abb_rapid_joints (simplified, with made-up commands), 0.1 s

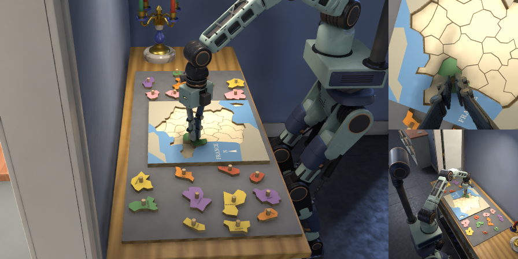R joints -37 59 -13 69 14 53 72, 573 308 856, 0 0 -100, -77 -64 0, 10. Torso joints 385. Base. Camera 692 1477 1650, -8 -83 -55, -100 8 3
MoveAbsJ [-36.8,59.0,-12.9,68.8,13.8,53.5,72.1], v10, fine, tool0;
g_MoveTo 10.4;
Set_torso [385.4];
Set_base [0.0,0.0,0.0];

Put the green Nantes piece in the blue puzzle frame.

g_MoveTo 23.6;
